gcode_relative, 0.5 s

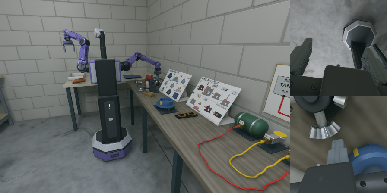R 294 -748 72, -1 0 -100, 60 80 0, 0. L 416 394 484, 0 0 -100, 0 -100 0, 94. Base. Camera -1683 57 556, 90 -28 -34, -30 -95 -1

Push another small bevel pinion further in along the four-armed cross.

T1 G91 G1 X-23.4 Y10.6 Z0.8 A0.0 B0.0 C0.0 S0.4
